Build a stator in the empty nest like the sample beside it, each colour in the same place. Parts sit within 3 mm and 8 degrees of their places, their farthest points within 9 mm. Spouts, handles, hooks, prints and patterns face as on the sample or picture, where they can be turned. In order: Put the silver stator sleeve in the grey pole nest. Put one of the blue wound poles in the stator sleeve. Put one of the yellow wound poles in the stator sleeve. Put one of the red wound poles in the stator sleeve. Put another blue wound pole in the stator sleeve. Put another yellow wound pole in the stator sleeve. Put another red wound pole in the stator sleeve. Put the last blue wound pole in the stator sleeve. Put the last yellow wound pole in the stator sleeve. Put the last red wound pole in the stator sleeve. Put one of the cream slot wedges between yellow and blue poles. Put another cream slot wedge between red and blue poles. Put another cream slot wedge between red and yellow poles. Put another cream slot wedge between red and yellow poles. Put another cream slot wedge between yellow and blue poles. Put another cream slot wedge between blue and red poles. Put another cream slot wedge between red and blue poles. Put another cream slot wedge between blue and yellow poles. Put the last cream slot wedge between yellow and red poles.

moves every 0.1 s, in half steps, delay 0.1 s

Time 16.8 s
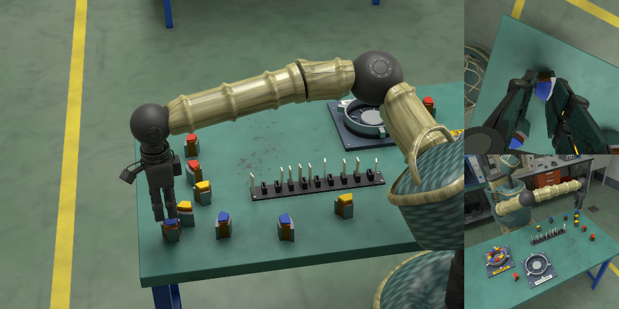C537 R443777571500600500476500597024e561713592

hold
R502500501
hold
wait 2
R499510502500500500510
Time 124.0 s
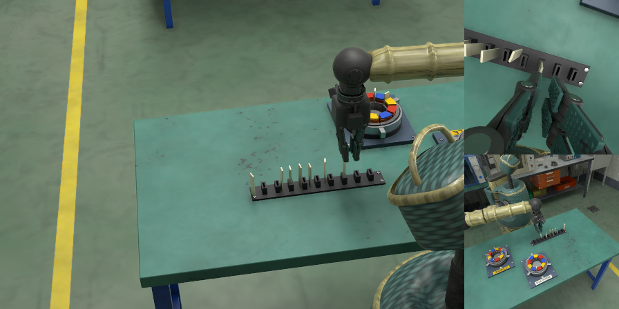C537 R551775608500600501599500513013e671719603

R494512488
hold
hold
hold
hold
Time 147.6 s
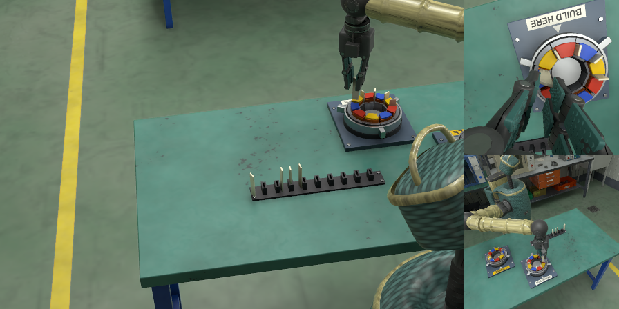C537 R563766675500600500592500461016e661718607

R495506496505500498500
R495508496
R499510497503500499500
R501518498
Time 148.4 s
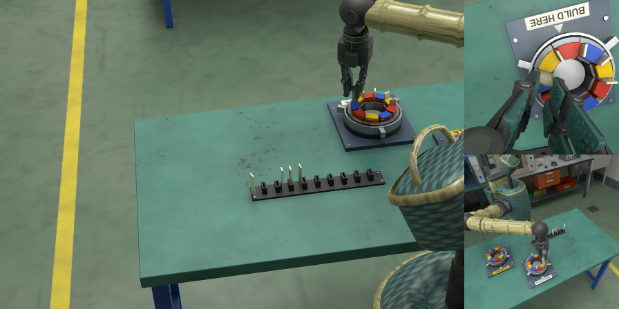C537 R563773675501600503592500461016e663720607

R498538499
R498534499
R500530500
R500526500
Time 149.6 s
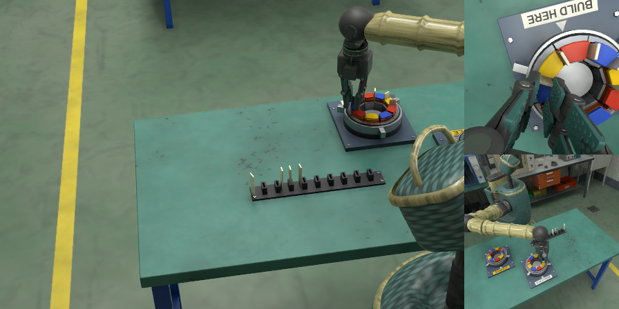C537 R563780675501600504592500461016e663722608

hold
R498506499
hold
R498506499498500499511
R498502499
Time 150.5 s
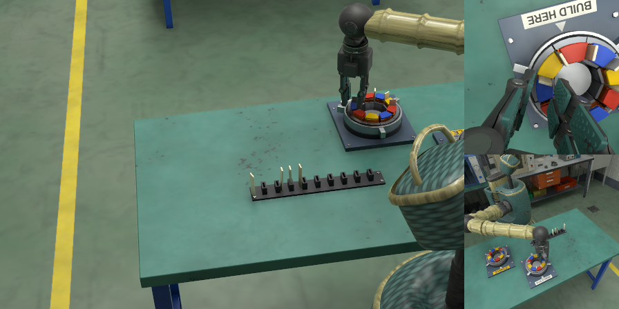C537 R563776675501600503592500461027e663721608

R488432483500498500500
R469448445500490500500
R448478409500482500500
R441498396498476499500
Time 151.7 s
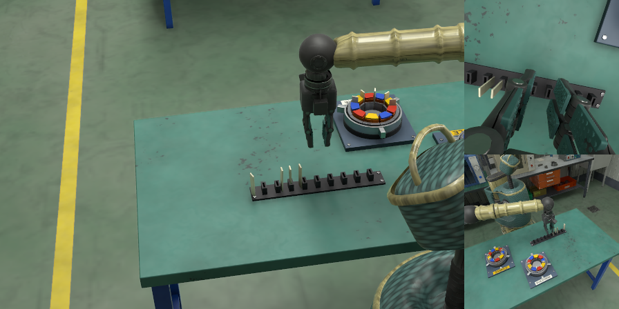C537 R529772615500600502599499512027e650709604

R455524423497478501500e461498508
R470522448497486501500
R484520473497492501500
R493510488497496501500
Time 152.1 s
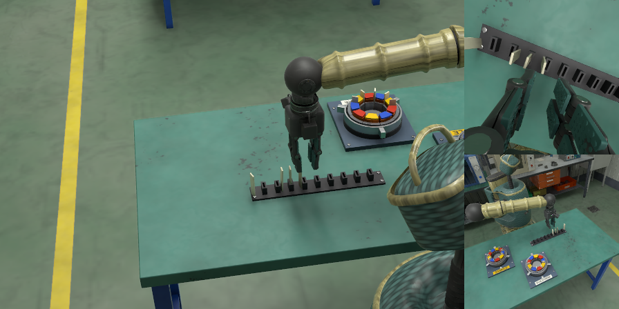C537 R524776605500600501598500521027e644708605

R497504496
hold
hold
R500500500500500500482
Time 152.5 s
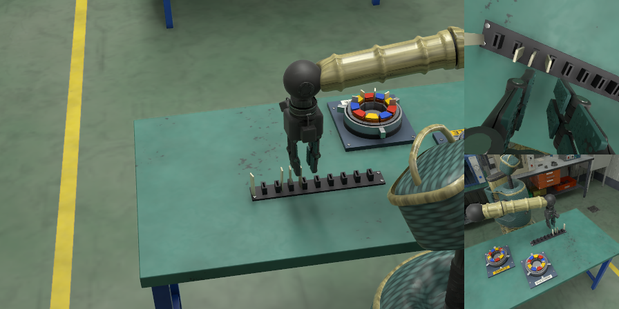C537 R524776605500600500598500522027e643708606

hold
hold
hold
hold
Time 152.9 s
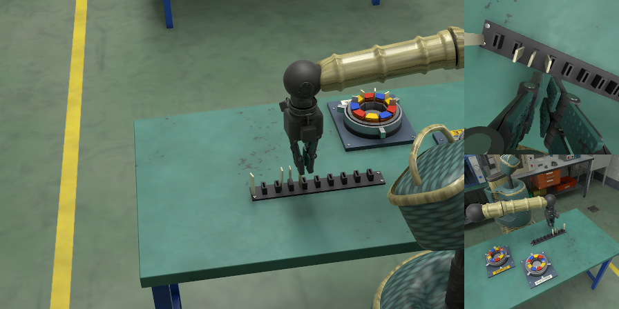C537 R524776605500600500598500522009e643708606

R497502505
R497508512
R497522516
R497534516
R498532508
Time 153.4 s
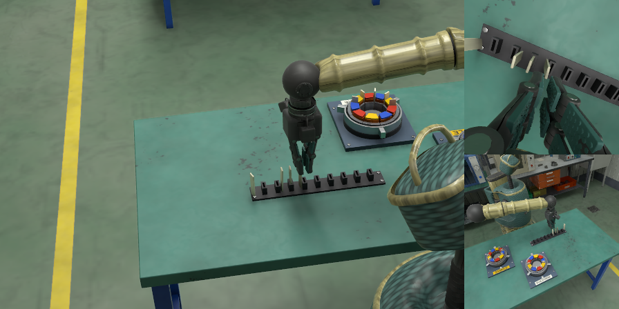C537 R523780607500600500598500522009e642710607

R499520502
R501508498
hold
hold
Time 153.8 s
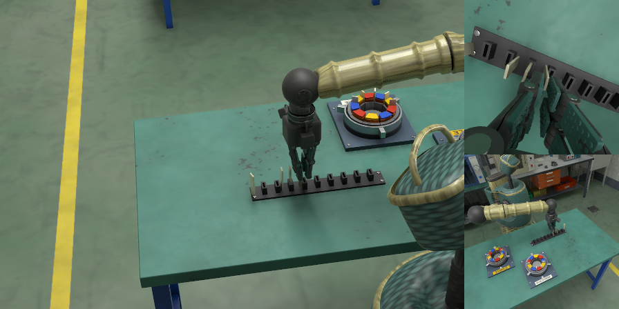C537 R523784608500600500598500522009e642711608

R500500500
R498500499500502500491
hold
hold
R500500500
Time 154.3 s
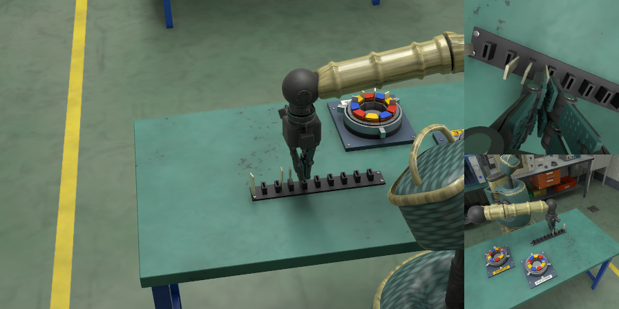C537 R523784608500600500598500521002e642711608

R500498500
R500488500500498500500
R501472498
R501450498
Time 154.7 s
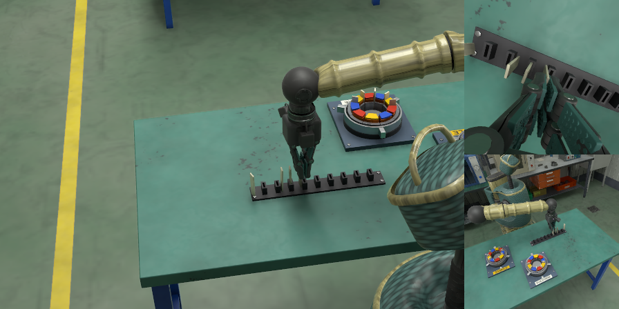C537 R523781608500600500598500522002e643710607

R505432504500498500500
R530430525500492500500
R559440548500486500500e558514494
R580458565500482500500e571530501
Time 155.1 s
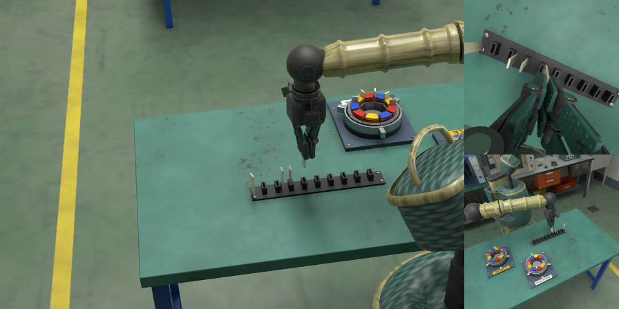C537 R532766616499600500596501529002e650709605

R586474570501478498500
R586484570501476498500
R588488571501476498500
R587494573501476498500
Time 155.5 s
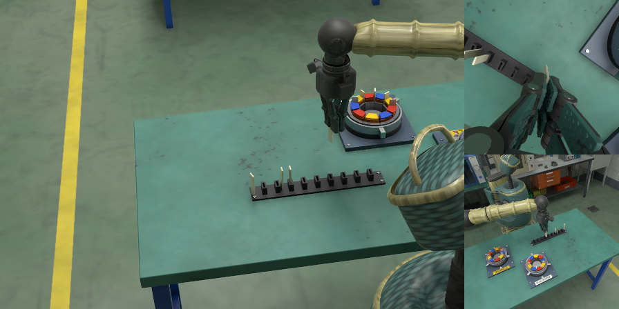C537 R549762630500600500590501543002e666717604

R587498573501476498500
R588498571500476500500e557544496
R588500571500476500500e555546497
R589504574501476498500e549542495
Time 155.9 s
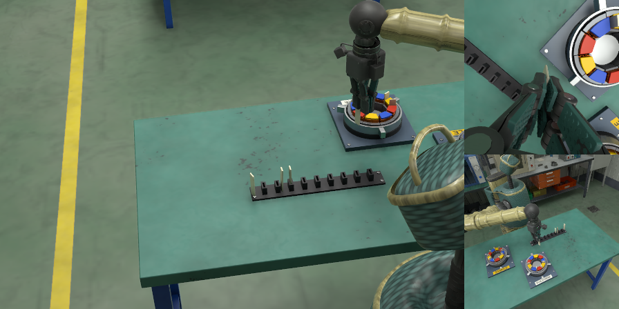C537 R571762648499600499579501561002e679727604

R585508572503476499500
R574510562503480499500
R561510549501484498500
R540512532501488498500
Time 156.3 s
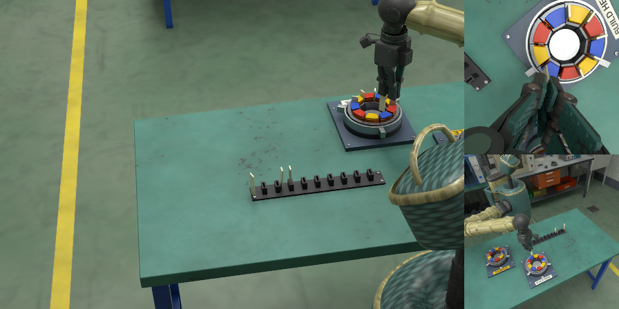C537 R587764661499600499570501571002e688734602

R520512518501492498500
R509506509
hold
hold
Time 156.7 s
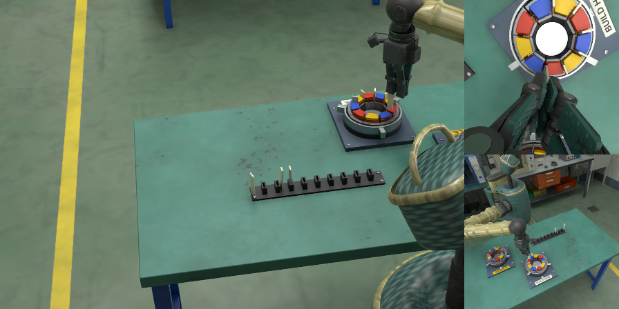C537 R589766663500600500568500573002e689735602

hold
hold
R499508497
R499516497
R498522499
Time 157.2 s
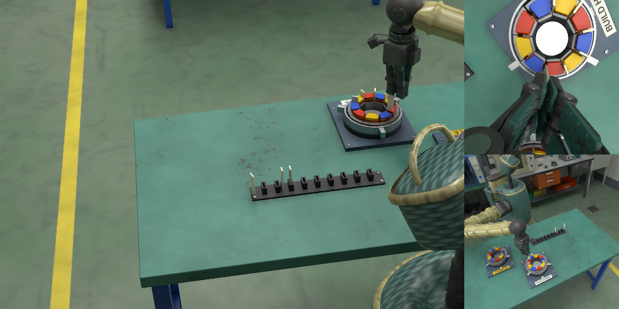C537 R589768662500600500568500573002e689736602

R498526499
R498532499
R500542500
R500544500
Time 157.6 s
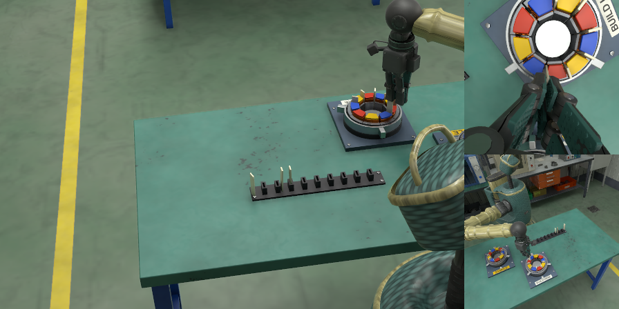C537 R588773662500600500568500573002e690738602

R500538500
R498534499
R498530499
R500528500
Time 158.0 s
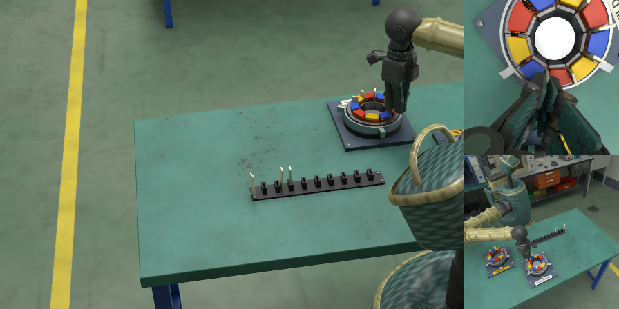C537 R588780662500600500568500573002e691740602

R500526500
R500526500
R500532500
R500538500
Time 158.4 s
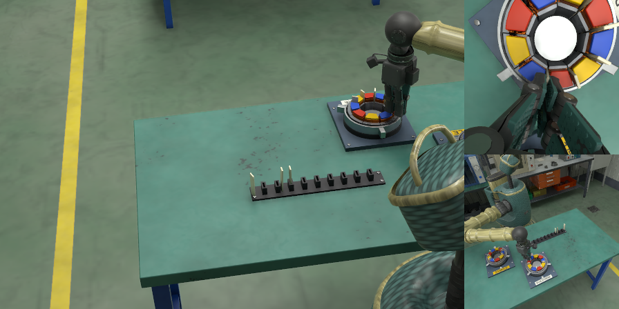C537 R588780662499600501568499573002e692740602

R499540502
R501524503
R501508503
R501504503
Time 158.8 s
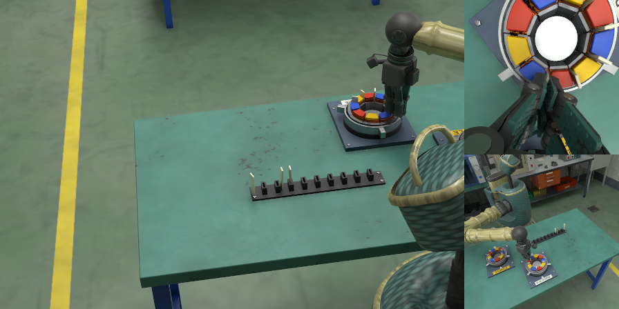C537 R588780662500600500568500573002e692740602

hold
hold
R498502499500500500510
R498498499500500500507
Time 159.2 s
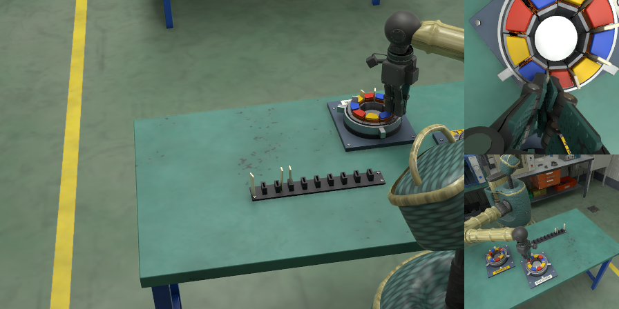C537 R588780662499600500568500573011e691740602

R498486499
R497466496e495494502
R493442492
R482428487500496500500
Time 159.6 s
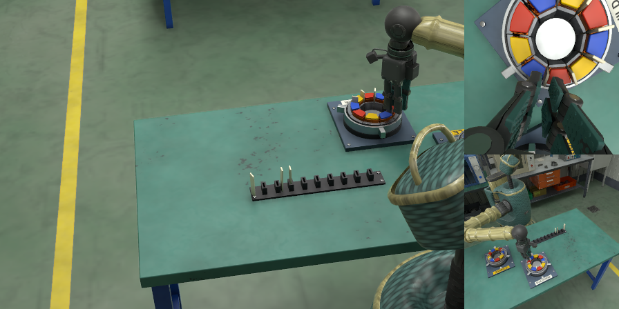C537 R587771661499600500568501573013e690738602

R449444462500484500500
R416474435500472500500
R401494424501464498500
R401502424500460500500
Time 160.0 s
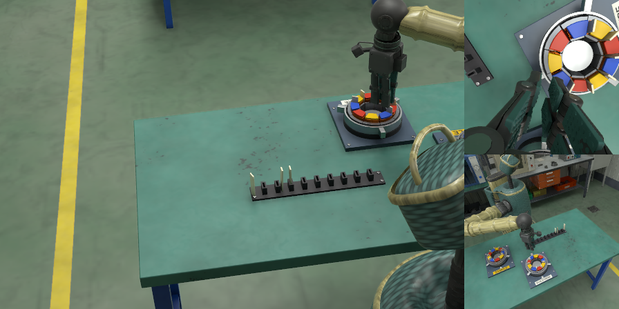C537 R570766648500600500550500587013e681730604

R401506424500460500500e443482522
R401510424499460502500e439482522
R400514426497458501500e433478519
R403516425499458502500e429478519
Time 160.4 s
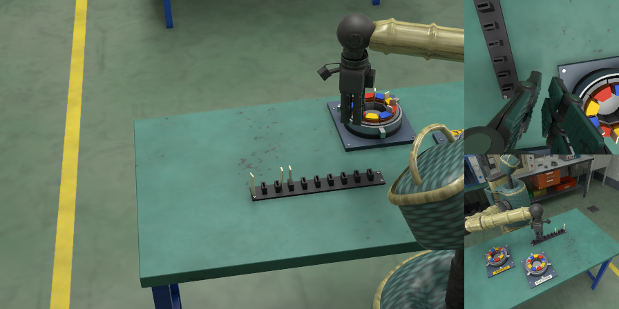C537 R548768631500600500521500598013e668725608

R403520425499460502500e424482519
R404522427499460502500e420484519
R414526434500464500500e425490517
R427524443499468502500
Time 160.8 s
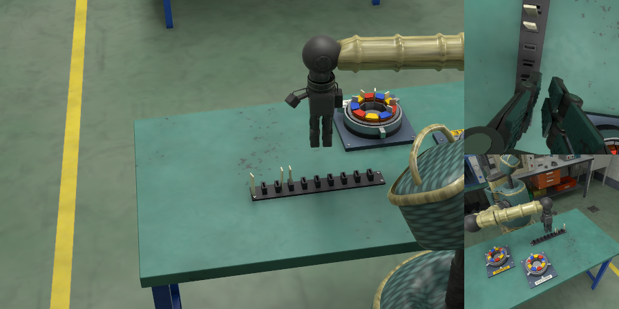C537 R531772617501600501495499600013e651721612

R452524461499478502500
R472520480499486502500
R488512492
hold
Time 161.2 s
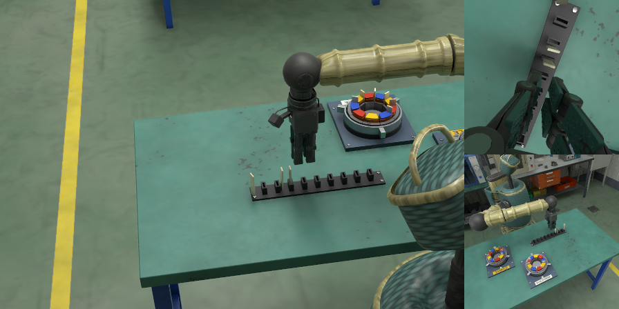C537 R524776612500600500483500599013e644721613

hold
R500500500500500500516
hold
hold
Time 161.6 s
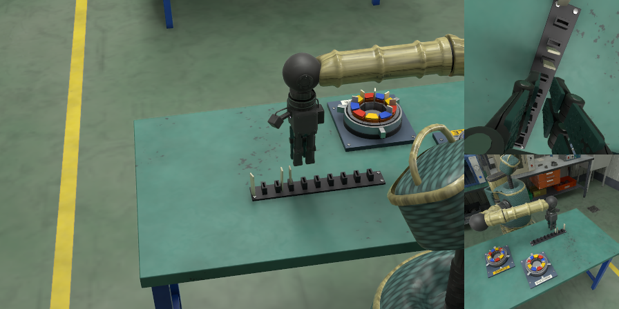C537 R524776612500600500483500599029e644721613

hold
R498500499
R492504498500502500500
R486510498500504500500
R483522499500506500500
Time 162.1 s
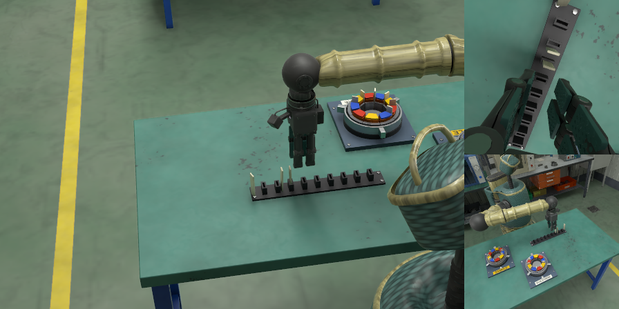C537 R522777612500600500485500599029e642721614

R485532499500506500500
R492530498500504500500
R496520498
R499510497
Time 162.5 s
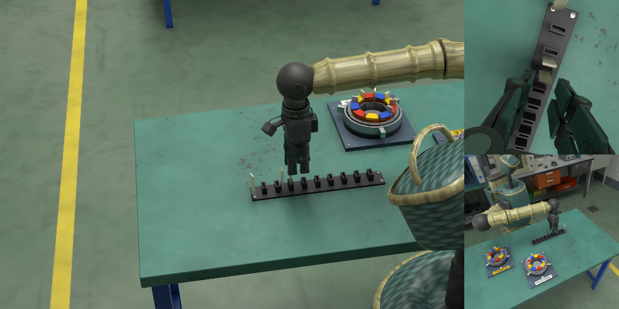C537 R520783612500600500488500599029e640722615

hold
R500500500
hold
R500500500500500500471
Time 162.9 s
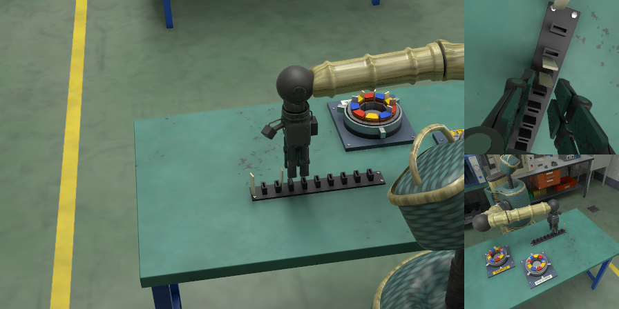C537 R520784611500600500488500599029e640723615

hold
hold
hold
R500496500
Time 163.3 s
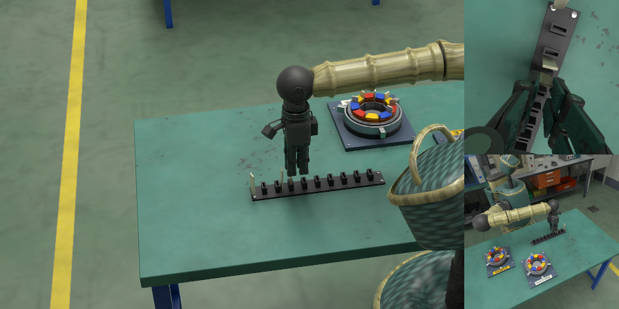C537 R520784612500600500488500599016e640723615

R500488500
R499474497
R499452497
R504432506500504500500
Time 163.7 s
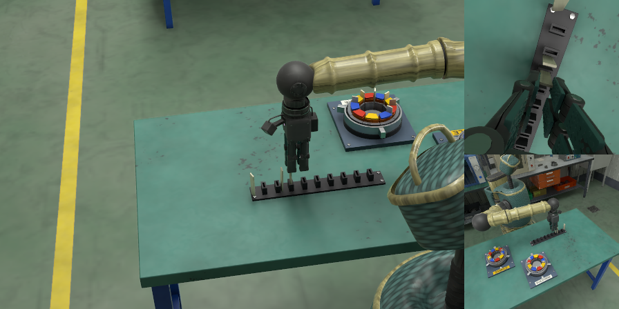C537 R520778611500600500488500599016e640720614

R524434529500518500500
R545448555500536500500
R558466570500548500500e549502490
R559478571501552498500
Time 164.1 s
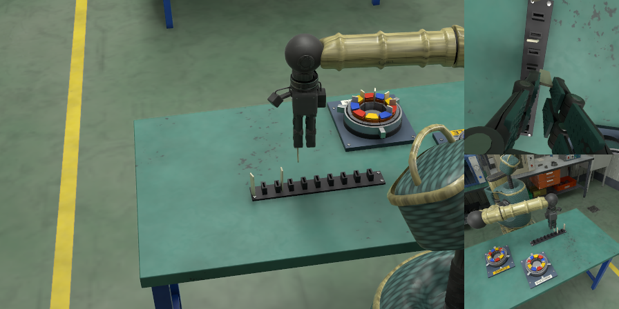C537 R530766624499600499517501599016e648718611

R559486571501554498500
R559488571503554499500
R561492571501554498500
R559494572501554498500
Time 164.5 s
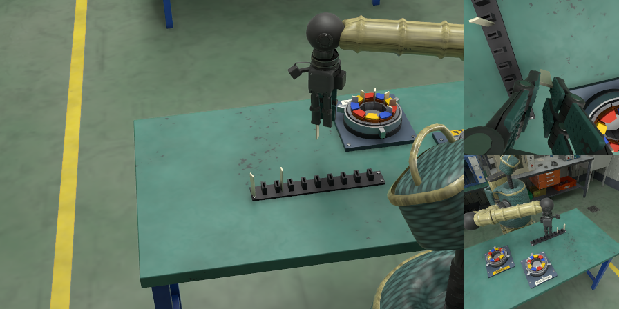C537 R544763640500600499555501583016e658719609

R559496572501552498500
R559498571503552499500e531512495
R559500571503554499500
R558502570501552498500
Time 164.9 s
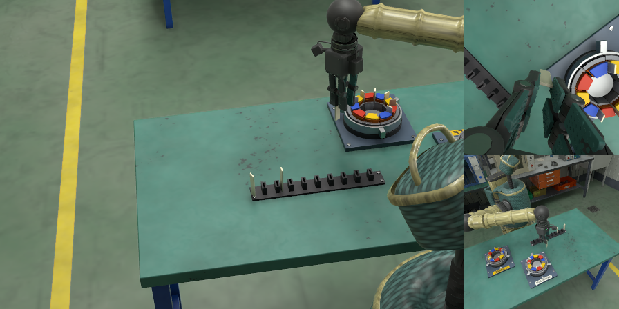C537 R555763654500600500581500558016e665721607

R550504562501546498500
R541508548503538499500
R527510533503526499500
R514508518500516500500
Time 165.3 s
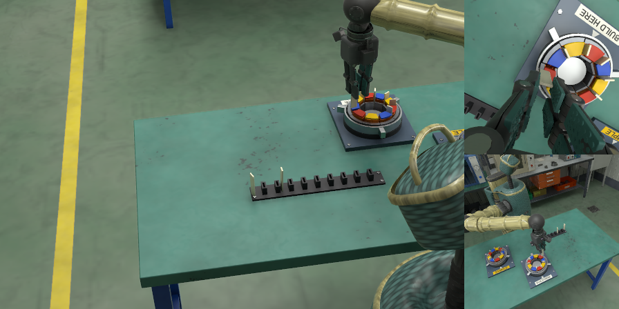C537 R565765666500600500595500531016e668722607

R504504506
hold
hold
hold
hold
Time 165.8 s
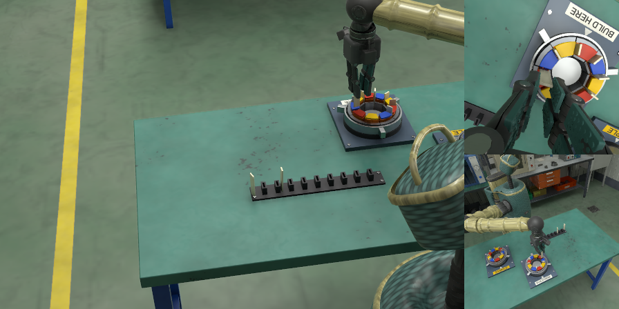C537 R565766667500600500595500530016e668723607

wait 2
R499506497502500501500
R500514496504500502500
R500522496504500502500
R499528497
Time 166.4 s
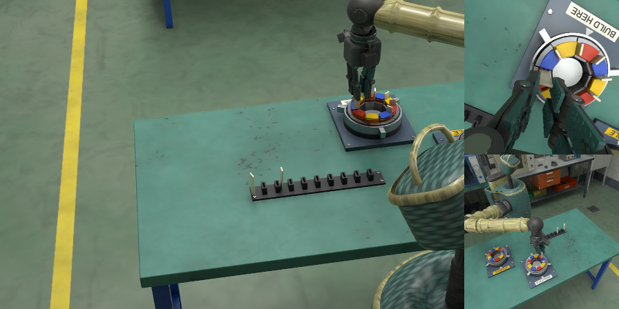C537 R565769666499600502595500530016e670724607

R498532499
R498536499
R499536497
R500536500
